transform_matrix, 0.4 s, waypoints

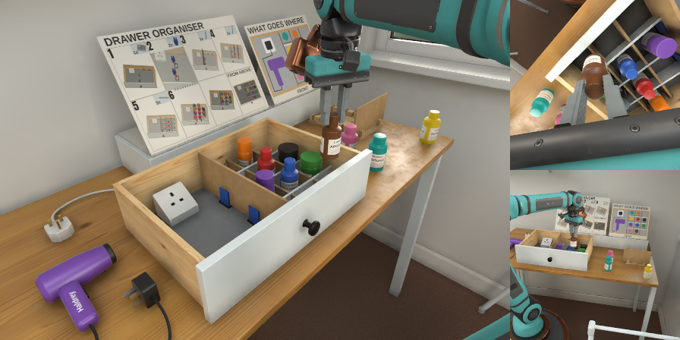R 431 -36 230, 0 -1 -100, 4 100 -1, 23. Base. Camera -120 281 500, 82 -22 -53, -29 -96 -4
matrix: -0.999 0.038 0.002 0.431 0.038 0.999 -0.011 -0.036 -0.002 -0.011 -1.000 0.230; gripper: 0.023
base: 0.000 0.000 0.000

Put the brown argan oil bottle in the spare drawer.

matrix: -0.999 0.039 -0.001 0.416 0.039 0.999 0.001 -0.001 0.001 0.001 -1.000 0.221; gripper: 0.000
